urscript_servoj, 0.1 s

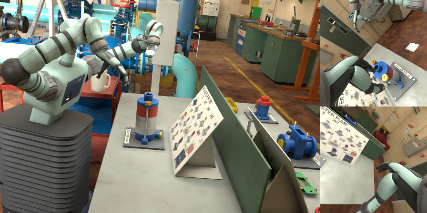R joints 154 99 -92 109 137 -121 95, 469 -331 356, 0 0 -100, 97 -26 0, 81, tips 13 -23 96, 18 100 97, 3 101 98. L joints 123 61 -61 90 151 -94 15, 501 57 323, 0 0 -100, -20 98 0, 24, tips 13 -14 105, 12 -65 105, 6 -37 62. Torso joints 125. Base. Camera 850 -1354 690, -17 92 -36, 97 22 10
servoj([2.6814, 1.7206, -1.6061, 1.9067, 2.3981, -2.1040, 1.6636]) # right
rq_move(0) # right
set_thumb([0.013, -0.023, 0.096]) # right
set_index([0.018, 0.100, 0.097]) # right
set_middle([0.003, 0.101, 0.098]) # right
servoj([2.1406, 1.0693, -1.0691, 1.5714, 2.6441, -1.6487, 0.2664]) # left
rq_move(179) # left
set_thumb([0.013, -0.014, 0.105]) # left
set_index([0.012, -0.065, 0.105]) # left
set_middle([0.006, -0.037, 0.062]) # left
set_torso([0.125])
set_base([0.000, 0.000, 0.0000])

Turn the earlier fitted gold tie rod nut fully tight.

halt
